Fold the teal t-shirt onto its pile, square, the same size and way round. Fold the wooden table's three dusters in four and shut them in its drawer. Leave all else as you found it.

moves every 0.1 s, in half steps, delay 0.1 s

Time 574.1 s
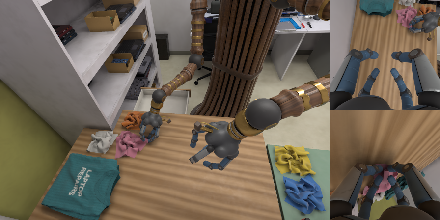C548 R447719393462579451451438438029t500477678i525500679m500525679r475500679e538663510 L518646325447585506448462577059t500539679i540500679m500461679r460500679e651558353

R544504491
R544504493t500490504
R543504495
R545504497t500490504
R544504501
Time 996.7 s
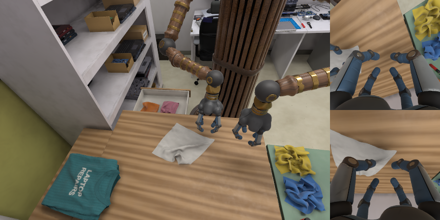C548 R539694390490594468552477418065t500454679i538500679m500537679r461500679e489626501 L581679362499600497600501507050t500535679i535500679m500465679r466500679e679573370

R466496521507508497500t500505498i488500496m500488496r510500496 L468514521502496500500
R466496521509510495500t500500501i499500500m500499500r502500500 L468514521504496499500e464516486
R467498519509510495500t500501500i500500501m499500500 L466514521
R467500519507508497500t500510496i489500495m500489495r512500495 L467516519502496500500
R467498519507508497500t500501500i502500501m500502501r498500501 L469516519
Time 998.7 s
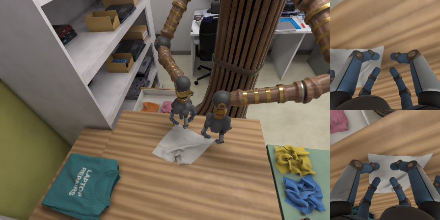C548 R505702408497600494520494402050t500465679i534500679m500535679r466500679e482628514 L548702380500600501598500517050t500535679i535500679m500465679r466500679e646599368

R478520513504506499500 L480520513
R480520511504506499500 L482520511500498500500e473510502
R482518511504506499500 L482518511
R482516511502506498500 L484518512
R482516509502506498500 L484516512500498502500
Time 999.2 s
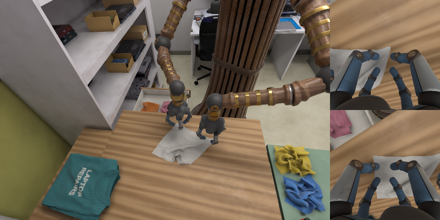C548 R499708410499600498514499401050t500465679i534500679m500535679r466500679e482628514 L542708383501600501598499519050t500535679i535500679m500465679r466500679e639602369

R485514508502504498500 L486514510
R491508507e495494493 L491508507
R497502504500502500500e495494493
R500498502
hold
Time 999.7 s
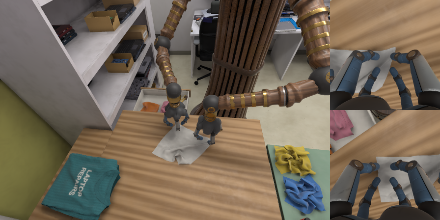C548 R495711412500600500511500401050t500465679i534500679m500535679r466500679e482628515 L539711385500600501598500520050t500535679i535500679m500465679r466500679e636605371

hold
R501508504 L499508504
R501520504 L497520504498500500500
R501528504 L497528504
R501530504 L498528502
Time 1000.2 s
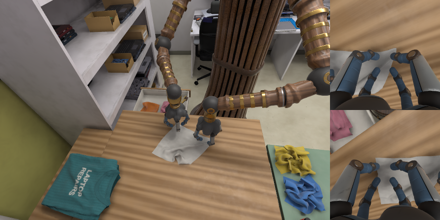C548 R496714412500600500510500401050t500465679i534500679m500535679r466500679e483628515 L539715385500600500598500520050t500535679i535500679m500465679r466500679e636606372

R503528507 L498526502
R503524507 L497524504
R501514504 L498514502
L500502502
hold
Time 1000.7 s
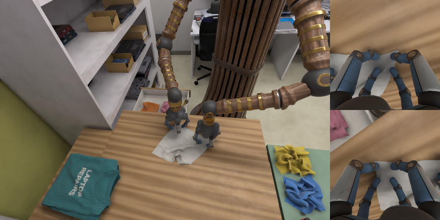C548 R496721412500600500510500401050t500465679i534500679m500535679r466500679e485630515 L538721385500600500598500520050t500535679i535500679m500465679r466500679e633610374

hold
hold
R500502502 L500500502
R500504502 L500504502
R502504502 L500504502
R502504502 L500504502
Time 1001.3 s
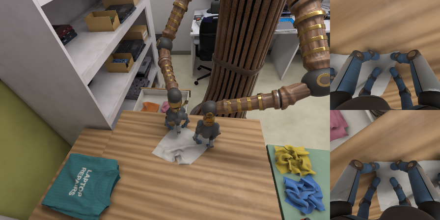C548 R496721412500600500510500401050t500465679i534500679m500535679r466500679e485630514 L538721385500600500598500520050t500535679i535500679m500465679r466500679e633610374

R500506502 L500506502
hold
Lr499500500
Ri502500501r499500500 L502506502
hold
Li501500501
L500506502r499500501
hold
Ri503501501m500501500r499500501
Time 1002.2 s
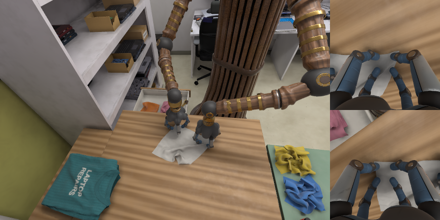C548 R496722412500600500510500401050t500465679i534500678m500534679r466500678e485630514 L538722385500600500598500520049t500535679i534500679m500466679r466500678e633610374

Lm499500501
Rt500502500i500501501m500498500r500500501 Lt500498500i499500501m500501501r501500501
Rt500505500i497500501m500496500r504500501 Lt500495500i496500500m500504500r504500500
Rm500496500 Lt500495500i495500500m500505500r505500500
Rt500505500i496500500m500495500r505500500 L502506502t500495500i495500500m500505500r505500500
Rt500505500i495500500m500495500r505500500 Lt500495500i496500500m500505500r504500500
R499504504t500505500m500495500r505500500 Lt500495500i496500500m500505500r504500500
Rt500505500i496500500m500495500r504500500 Lt500495500i495500500m500505500r504500500
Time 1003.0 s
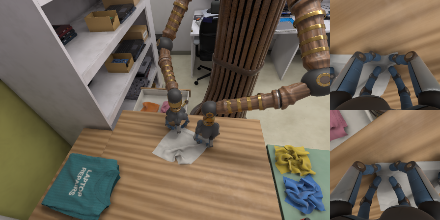C548 R496721412500600500510500401038t500472679i530500679m500530679r472500679e485630514 L538721385500600500598500520037t500528679i529500679m500471679r472500678e633610374

Rt500505500i495500500m499494500r505500500 Lt500495500m499505500r504500500
Rt500505500i495500500m499494499r505500500 Lt500495500i495500500m499506500r504500500
R499506506t500505500i495500500m498499499r505500500 Lt500495500i495500500m499500500r504500501
Rt500505500i495500500r505500500 Lt500495500i495500500r504500500
Rt500505500i495499500r505500500 Lt500495500i494501500r505500500
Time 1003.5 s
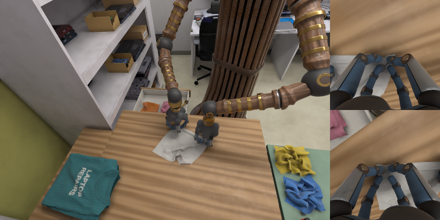C548 R496721412500600499511499401027t500480679i525501679m502526679r478500679e485630514 L538721385499600500598501520025t500520679i524499679m502475679r477500679e633610374

Rt500505500i500498500r505500500 Lt500495500i494501500r505500500
Rt500505500r505500500 Lt500495500i494502499
Rt500506500r505500500 Lt500495500i499502499r505500500
Rt500506499i500498500r505500500 Lt500494500r505500500
Rt500503499r501500500 Lt500494499r505500500
